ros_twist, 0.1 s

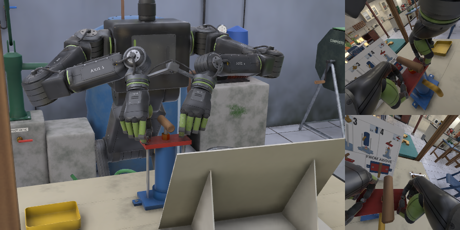R 527 -166 180, 2 20 -98, 85 -52 -9, 3, tips 17 34 106, 18 60 108, 6 43 74, -10 40 66, -21 39 60. L 534 -68 181, -1 -20 -98, -85 52 -10, 2, tips 18 -34 106, 19 -58 108, 6 -44 69, -10 -40 61, -21 -40 56. Base. Camera 1591 -519 612, -89 35 -30, 36 93 1

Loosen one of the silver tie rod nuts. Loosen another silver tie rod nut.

right_twist: {linear: {x: 0.000, y: 0.000, z: 0.000}, angular: {x: 0.00, y: 0.00, z: 0.00}}
right_gripper: {position: 0.000}
right_thumb: {thumb_x: 0.005, thumb_y: 0.029, thumb_z: -0.011}
right_index: {index_x: 0.009, index_y: -0.025, index_z: -0.013}
right_middle: {middle_x: 0.000, middle_y: 0.000, middle_z: -0.010}
right_ring: {ring_x: 0.000, ring_y: 0.000, ring_z: -0.010}
right_little: {little_x: 0.005, little_y: 0.000, little_z: -0.010}
left_twist: {linear: {x: 0.000, y: 0.000, z: 0.000}, angular: {x: 0.00, y: 0.00, z: 0.00}}
left_gripper: {position: 0.000}
left_thumb: {thumb_x: 0.000, thumb_y: 0.000, thumb_z: 0.000}
left_index: {index_x: 0.000, index_y: 0.010, index_z: -0.003}
left_middle: {middle_x: 0.000, middle_y: 0.000, middle_z: -0.010}
left_ring: {ring_x: 0.000, ring_y: 0.000, ring_z: 0.000}
left_little: {little_x: -0.005, little_y: 0.005, little_z: -0.013}
cmd_vel: {linear: {x: 0.000, y: 0.000}, angular: {z: 0.00}}
